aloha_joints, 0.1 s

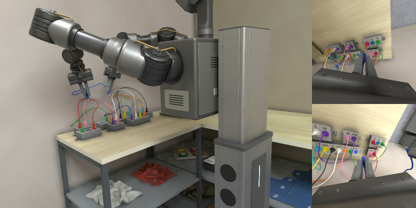R joints 114 -14 -113 50 -60 33 136, 637 107 240, 16 28 -95, -49 86 17, 10. L joints 122 41 -116 97 -61 24 124, 583 264 238, 17 -30 -94, 47 86 -19, 10. Torso joints 680. Base. Camera -517 761 380, 74 -64 -18, -66 -75 -5
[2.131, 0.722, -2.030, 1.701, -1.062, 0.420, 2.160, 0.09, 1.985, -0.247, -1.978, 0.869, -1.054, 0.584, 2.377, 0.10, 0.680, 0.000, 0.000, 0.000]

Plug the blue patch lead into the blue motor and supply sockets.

[2.110, 0.733, -2.037, 1.782, -0.991, 0.205, 2.312, 0.00, 1.943, -0.277, -1.994, 0.818, -1.014, 0.424, 2.445, 0.00, 0.679, 0.000, 0.000, 0.000]
